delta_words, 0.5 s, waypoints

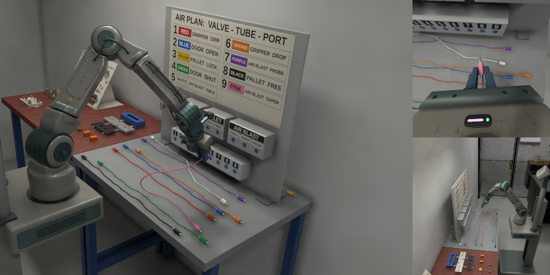R 41 653 1327, 29 87 40, 80 2 -61, 15. Base. Camera 1686, 3 40 92, 100 -8 0

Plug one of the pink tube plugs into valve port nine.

R right 77 down 75 away 24 cw 10 tipright 1 close 15
